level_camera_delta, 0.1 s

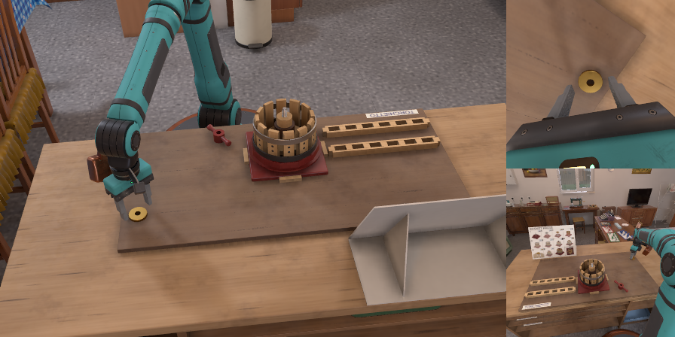R -342 1004 1001, 0 100 0, -71 0 -70, 64. Camera 1049, -3 66 75, 100 4 0

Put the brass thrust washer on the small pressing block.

R500505500
